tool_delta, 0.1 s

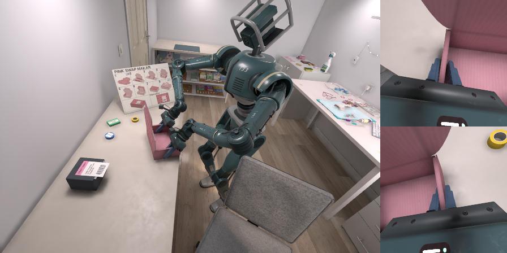R -135 705 859, -63 74 -24, -35 1 94, 9. L -63 705 661, -61 73 -32, -32 15 94, 20. Base. Camera 1551, 6 61 79, 100 -10 0

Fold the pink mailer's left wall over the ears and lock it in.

R497499503501503500497 L490502511498502493500 B500500500
